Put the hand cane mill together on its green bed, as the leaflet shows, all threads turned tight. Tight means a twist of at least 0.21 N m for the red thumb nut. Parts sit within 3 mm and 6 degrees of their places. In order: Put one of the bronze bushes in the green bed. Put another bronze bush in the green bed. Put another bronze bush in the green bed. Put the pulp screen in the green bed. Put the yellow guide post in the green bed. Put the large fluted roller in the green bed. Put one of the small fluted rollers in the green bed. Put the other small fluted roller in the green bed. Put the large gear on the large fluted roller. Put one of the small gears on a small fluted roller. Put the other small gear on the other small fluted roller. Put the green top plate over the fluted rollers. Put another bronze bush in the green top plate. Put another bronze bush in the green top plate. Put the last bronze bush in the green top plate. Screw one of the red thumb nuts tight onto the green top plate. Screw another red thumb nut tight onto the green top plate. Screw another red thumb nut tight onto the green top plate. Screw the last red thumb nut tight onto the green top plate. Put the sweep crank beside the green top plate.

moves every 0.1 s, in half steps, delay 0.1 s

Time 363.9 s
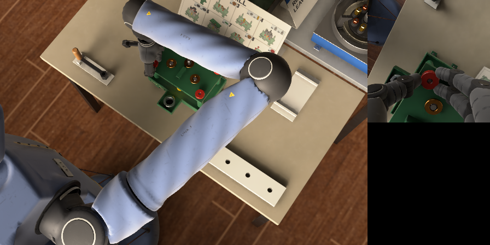C574 R453884415500600500514500599021t500477676i515520677m485520677e532763350

R500494502502460500500t500499500i500501500m500501500e496484498
R500494502500424500500t500498500i500503500m500503500
R498494502500404500500t500497500i500504500m500504500
R496496502502402500500m500504500e492478500
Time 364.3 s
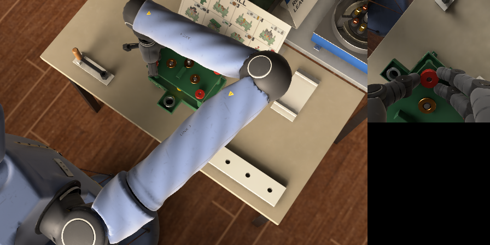C574 R453884415500600500476500597026t500474677i515523678m485521677e531759350

R496498502502404500500t500498499
R496498500502404500500t500500499i500501500m500502500e490478502
R498498500500404500500i500501500m500502501
R496496500500404500500i500502500m500502500e490478502
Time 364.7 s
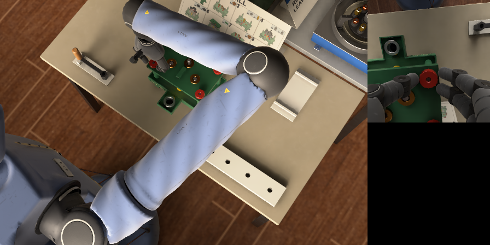C574 R453884415500600500417500556031t500472676i515525678m485525677e528753351

R496498500502404500500m500502500
R496496500502402500500t500499500e488476502
R496498500500404500500
R496498502500404500500e486476504
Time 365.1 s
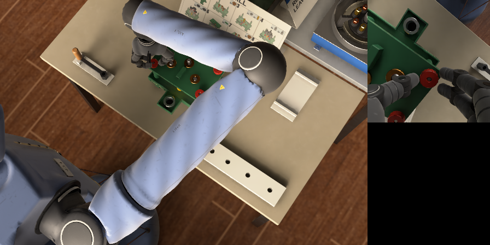C574 R453883415500600500401500487033t500471676i515527678m485527678e525748352

R496496502502404500500
R496496500502404500500e488476500
R496498498500404500500
R496498498500404500500e484476504
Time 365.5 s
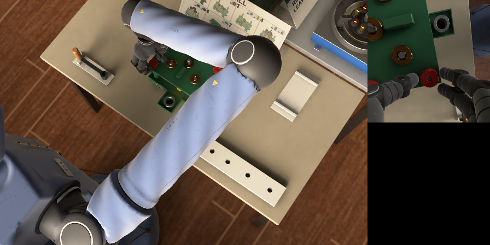C574 R453883416500600500428500431034t500471676i515527678m485527678e523743352

R496498500502404500500
R496496500502404500500e484474502
R496496498500404500500
R496496498500404500500e482474502
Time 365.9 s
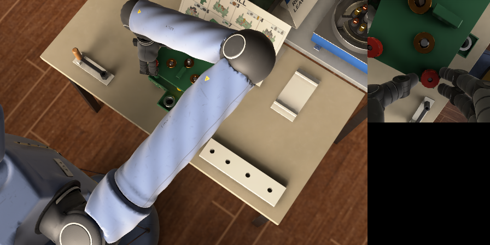C574 R453883416500600500492500400034t500471676i515527678m485527678e519737353

R498498498502404500500
R498498498502404500500e482476502
R496496498500404500500
R496496498500404500500e478474504
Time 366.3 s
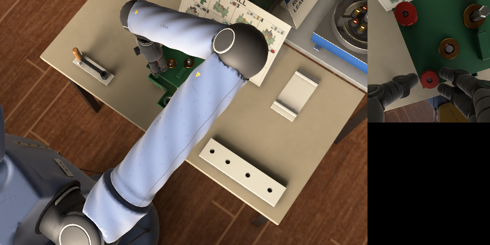C574 R453883415500600500560500420034t500471676i515527678m485527678e514731354

R496498498500406502500
R498498498500434500500
R498498498500472500500
hold
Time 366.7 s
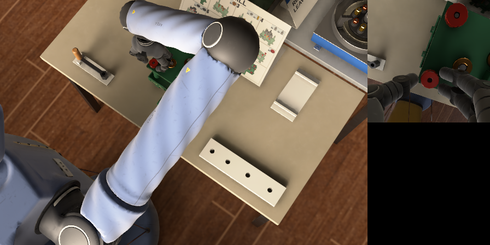C574 R453883415500600500596500472034t500471676i515527678m485527678e509726354

R498498500500500500500
Rt500501500i500499500m500499500
Rt500509500i500490500m500491500
R498500500t500511500i500489500m500489500e514516498
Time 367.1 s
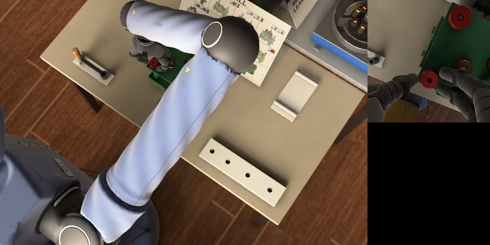C574 R453883415500600500597500474032t500472676i515527678m485526678e509726354

Rt500501500i500499500m500499500e518520498
R500500500t500506497i500495497m500497498
Rt500516493i500489495m500490496
Rt500522490i500484494m500485494
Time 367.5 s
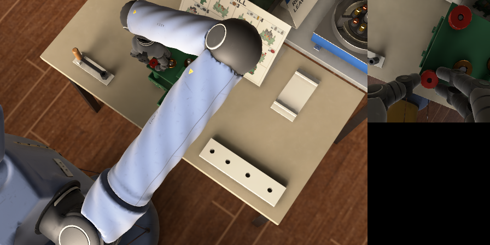C574 R453884415500600500597500474023t500475676i515521678m485521677e511728354

R498498500500526500500t500521491i500486495m500487495e524528496
R498498500500564500500t500521492i500485495m500486495
R500498500500586500500
R498498500500594498500
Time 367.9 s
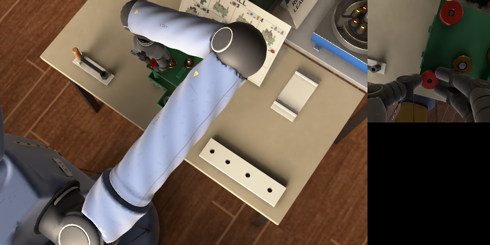C574 R453884415500600500584500446020t500477675i515520677m485520677e516734353

R498498502500596498500t500521491e520530498
R498498502500598498500
R498498500498598500500e518530498
R498498500498598500500
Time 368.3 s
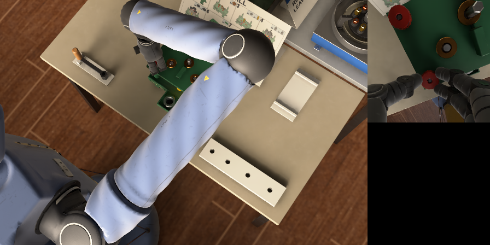C574 R453884416500600500528500404020t500478675i515520677m485520677e520740353

R498498502500598500500
R498498500500598498500e520530496
R498498500500598498500
R496498502500598500500e514528498
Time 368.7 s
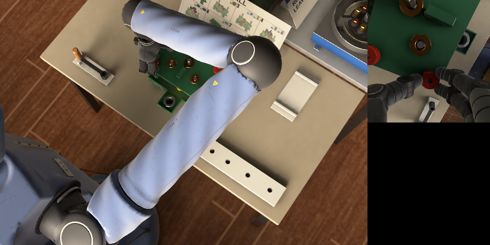C574 R453884416500600500464500407020t500478675i515520677m485520677e523745352

R496498502500598500500
R498498502500598500500
R496498502500596500500e512528498
R496498502498592500500e504508500
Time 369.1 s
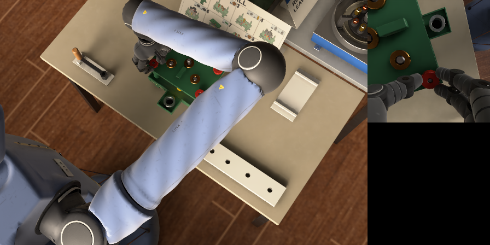C574 R453884415500600500411500455020t500478675i515521678m485520677e527751351

R496498502500590500500e500504500
R496498504500590498500
R498498504500592498500
R498498504500596500500e514528496
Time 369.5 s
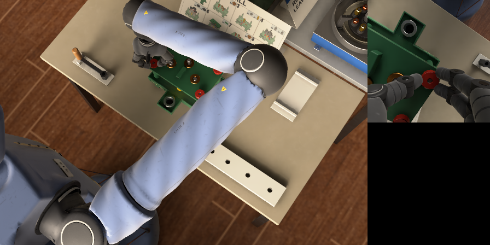C574 R453884415500600500405500530020t500478675i515521677m485520677e529755351

R498498504500598500500
R498498504500598500500e510522496
R498498504500574498500
R496498504500534498500
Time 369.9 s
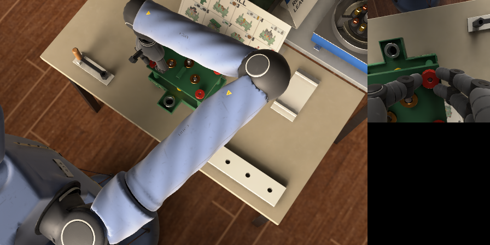C574 R454884415499600500447500585019t500478675i515520677m485518676e530759351

hold
hold
R496498502500540500500
R496498502500574500500
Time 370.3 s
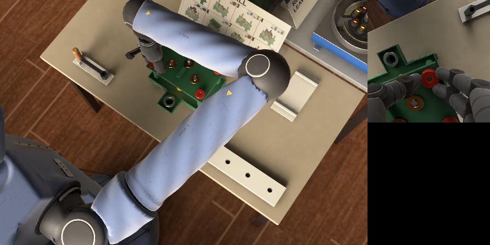C574 R454884415500600500456500590019t500477675i515520677m485518676e531760351

R498498502500556500500
hold
R498498504502506498500
hold
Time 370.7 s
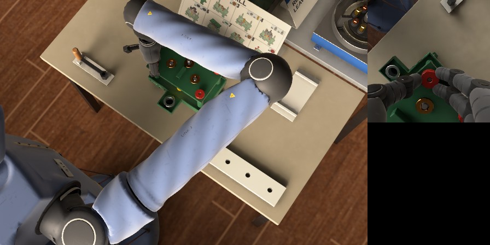C574 R453884415499600500486500599020t500477675i515520677m485518676e532762350

R498498504500504500500
hold
hold
Rt500516494i500488496m500492497
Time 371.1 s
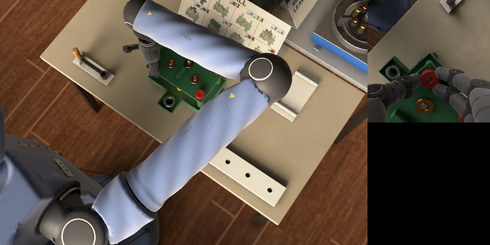C574 R453884415499600500486500599020t500477675i515520677m485518676e532763350

Rt500506498i500496499m500497499
Rt500499500i500501500m500501500
Rt500499500i500503500m500502500
Rt500498500i500504500m500504500
hold
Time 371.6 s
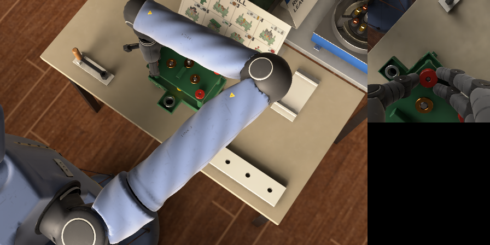C574 R454884415499600500488500599026t500473676i515522678m485520676e532763350

hold
Rt500500499
hold
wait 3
R498496498e498494500
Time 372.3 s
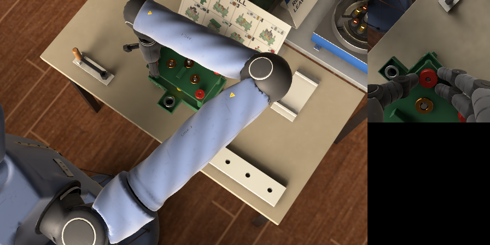C574 R453884415499600500487500599029t500472675i515524678m485522677e532763350

R498486500e494476498
R496472500i500502500m500502500e490460496
R494452502500496500500t500500501i500503500m500504501e486444492
R492438506500488500500m500504501e484440490
